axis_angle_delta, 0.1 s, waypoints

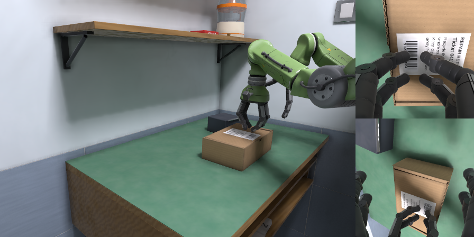R 474 -164 175, 44 14 -89, -88 -11 -46, 126, tips 18 -74 147, 18 74 147, -18 74 146, -18 -74 146. L 472 -22 113, 3 0 -100, 100 3 3, 13, tips 18 14 147, 18 -15 147, -18 -15 146, -18 15 147. Base. Camera 97 794 366, 65 -72 -26, -74 -67 1

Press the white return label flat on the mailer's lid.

right position: 0.0 0.0 0.0; thumb: 0.0 0.0 0.0; index: 0.0 0.0 -0.1; middle: 0.0 0.0 0.0; ring: 0.0 0.0 0.0
left position: -0.3 2.6 2.7; gripper: 3.1; thumb: 0.0 1.2 0.0; index: 0.0 -1.2 0.0; middle: 0.0 -1.1 0.0; ring: 0.0 1.2 0.0
base: 0.0 0.0 0.0
